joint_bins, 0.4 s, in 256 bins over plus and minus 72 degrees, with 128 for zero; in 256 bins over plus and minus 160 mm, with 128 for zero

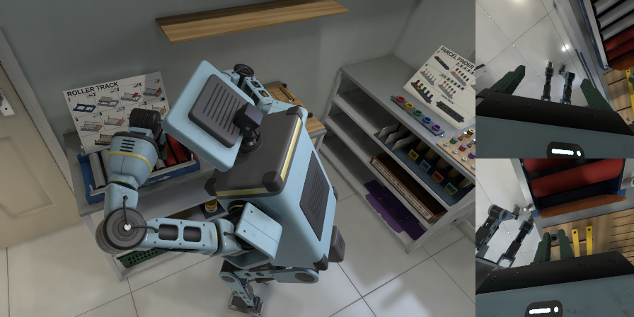R joints 124 50 -75 128 -80 102 33, 402 -203 918, 0 0 -100, 71 -70 0, 17. L joints 154 34 -86 109 -59 101 -101, 413 129 1066, 0 0 -100, 0 -100 0, 110. Torso joints 314. Base. Camera 1 679 1880, 16 -64 -75, -95 -32 7

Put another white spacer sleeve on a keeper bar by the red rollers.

128 109 126 122 126 127 141 20 128 128 128 128 128 128 128 255 130 128 128 128
